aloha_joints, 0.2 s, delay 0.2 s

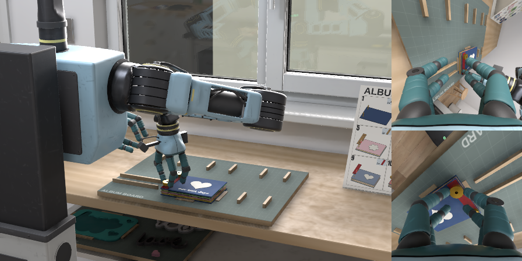R joints 68 51 -89 131 -115 89 -154, 342 -145 856, 6 -4 -100, 57 82 0, 22, tips 19 -19 131, 19 19 131, -19 20 131, -19 -20 131. L joints 43 47 -58 112 -88 54 -45, 427 13 916, 3 -78 -62, -3 -62 78, 31, tips 19 23 131, 19 -24 131, -19 -24 131, -19 24 131. Torso joints 686. Base. Camera -1130 -885 1513, 87 40 -30, 41 -91 -1
[0.756, 0.815, -1.011, 1.954, -1.540, 0.942, -0.788, 0.28, 0.019, 0.023, 0.131, 0.019, -0.024, 0.131, -0.019, -0.024, 0.131, -0.019, 0.024, 0.131, 1.182, 0.885, -1.547, 2.290, -2.011, 1.557, -2.691, 0.20, 0.019, -0.019, 0.131, 0.019, 0.019, 0.131, -0.019, 0.020, 0.131, -0.019, -0.020, 0.131, 0.686, 0.000, 0.000, 0.000]

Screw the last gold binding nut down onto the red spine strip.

[0.756, 0.815, -1.011, 1.954, -1.540, 0.942, -0.788, 0.28, 0.019, 0.024, 0.131, 0.019, -0.024, 0.132, -0.019, -0.024, 0.131, -0.019, 0.024, 0.131, 1.076, 0.883, -1.444, 2.292, -1.986, 1.655, -1.703, 0.04, 0.018, -0.013, 0.129, 0.019, 0.009, 0.128, -0.019, 0.011, 0.128, -0.019, -0.011, 0.128, 0.686, 0.000, 0.000, 0.000]
